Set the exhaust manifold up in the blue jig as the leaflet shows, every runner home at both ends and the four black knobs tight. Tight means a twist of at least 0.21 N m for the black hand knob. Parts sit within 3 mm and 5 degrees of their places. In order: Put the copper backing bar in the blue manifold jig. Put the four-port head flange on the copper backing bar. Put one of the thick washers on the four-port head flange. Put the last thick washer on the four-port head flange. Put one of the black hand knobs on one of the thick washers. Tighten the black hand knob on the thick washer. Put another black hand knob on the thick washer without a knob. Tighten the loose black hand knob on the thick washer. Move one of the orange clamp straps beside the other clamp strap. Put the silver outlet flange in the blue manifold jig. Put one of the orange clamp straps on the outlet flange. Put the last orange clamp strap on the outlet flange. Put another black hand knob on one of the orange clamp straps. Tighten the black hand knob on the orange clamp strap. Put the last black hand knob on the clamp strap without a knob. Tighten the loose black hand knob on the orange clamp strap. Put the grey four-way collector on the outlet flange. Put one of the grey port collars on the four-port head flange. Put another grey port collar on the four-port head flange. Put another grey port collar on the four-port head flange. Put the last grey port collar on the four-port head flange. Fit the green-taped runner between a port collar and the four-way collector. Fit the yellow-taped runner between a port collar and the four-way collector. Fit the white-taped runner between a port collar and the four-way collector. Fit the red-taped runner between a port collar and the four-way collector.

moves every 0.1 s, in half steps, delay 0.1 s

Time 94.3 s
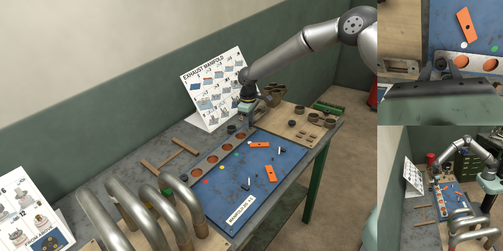C535 R544655458500600500451500413041e608551414

R498500499500394500500
R500500500500394500500
R501500498500394500500
R500500500500392500500e525522524
R500500500500392500500
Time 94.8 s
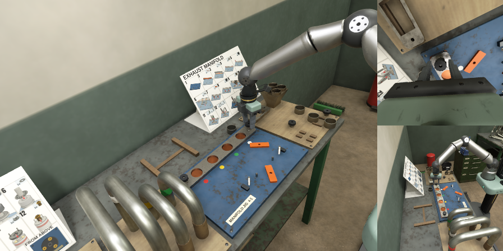C535 R544655458500600500549500413041e615555419

R502500501500394500500
R499500497500394500500
R500500500500402500500
R500502500500440500500
R502502501500480500500
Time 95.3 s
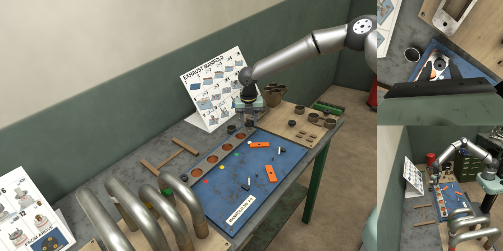C535 R544655458500600500600500494041e620561425

hold
hold
R498500499500500500460
R498500499500500500460
R500500500500500500460
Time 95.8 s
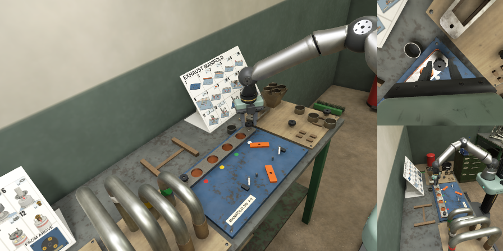C535 R544655458500600500600500504030e621561425

hold
R503500499500508500500
R503500499500546500500e498496496
R502500501500586500500
R502500501500604500500
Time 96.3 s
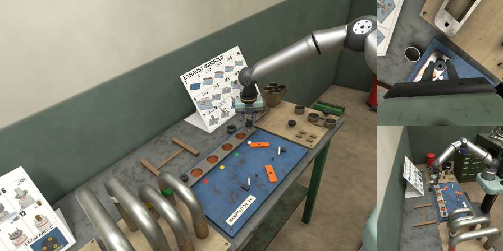C535 R544655458500600500598500480030e620561425

R502500501500608500500
R502500501500608500500
R502500501500606500500
R501500503500606500500e482486484
R501500503500608500500
